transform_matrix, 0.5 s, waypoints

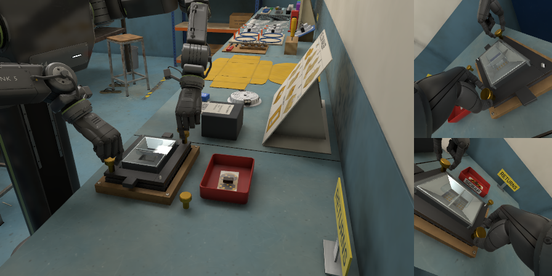R 421 -151 75, 0 1 -100, 99 14 0, 11, tips 13 23 104, 13 56 105, 5 38 53, -8 34 48, -18 34 43. L 500 47 75, 0 1 -100, -33 94 1, 11, tips 13 -24 104, 14 -56 106, 6 -38 53, -8 -35 48, -18 -34 44. Base. Camera 929 -600 473, -43 77 -47, 87 49 -1
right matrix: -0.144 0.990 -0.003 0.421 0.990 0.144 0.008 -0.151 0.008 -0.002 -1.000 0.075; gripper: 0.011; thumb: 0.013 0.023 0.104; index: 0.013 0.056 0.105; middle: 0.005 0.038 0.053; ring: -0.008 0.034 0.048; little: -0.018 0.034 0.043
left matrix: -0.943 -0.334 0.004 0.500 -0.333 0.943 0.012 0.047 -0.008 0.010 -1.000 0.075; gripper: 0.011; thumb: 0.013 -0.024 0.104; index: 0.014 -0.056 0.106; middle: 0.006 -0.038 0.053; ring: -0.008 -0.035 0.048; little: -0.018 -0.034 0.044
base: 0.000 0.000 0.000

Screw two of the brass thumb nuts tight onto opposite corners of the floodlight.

right matrix: 0.491 0.871 -0.008 0.422 0.871 -0.491 0.017 -0.147 0.011 -0.015 -1.000 0.075; gripper: 0.000; thumb: 0.015 0.036 0.101; index: 0.015 0.041 0.100; middle: 0.005 0.037 0.053; ring: -0.008 0.035 0.047; little: -0.018 0.035 0.043
left matrix: -0.896 0.444 0.001 0.499 0.444 0.896 0.002 0.048 0.000 0.002 -1.000 0.076; gripper: 0.000; thumb: 0.014 -0.035 0.100; index: 0.016 -0.039 0.100; ring: -0.008 -0.036 0.047; little: -0.018 -0.035 0.043
